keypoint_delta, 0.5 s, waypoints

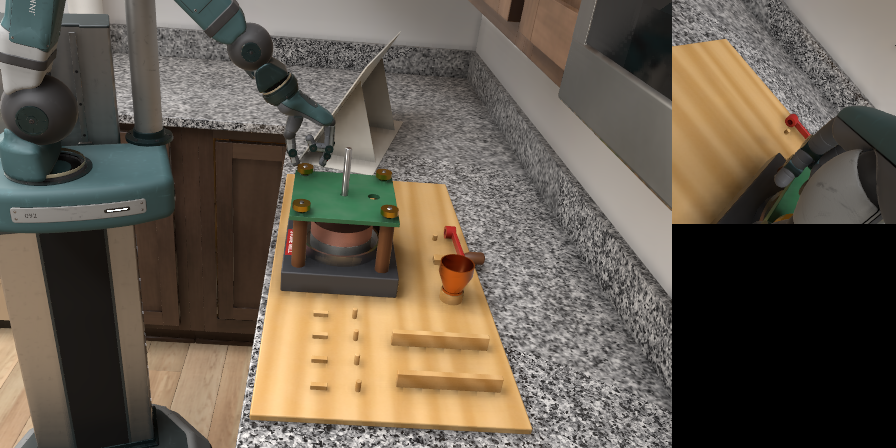R -13 468 1080, 0 100 0, 99 0 17, 21, tips 15 21 124, 15 71 126, 6 43 74. Base. Camera 1556, 4 49 87, 100 -8 0

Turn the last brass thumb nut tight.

R481500448504499506496499497t501502500i500499499m500500500 B500500501
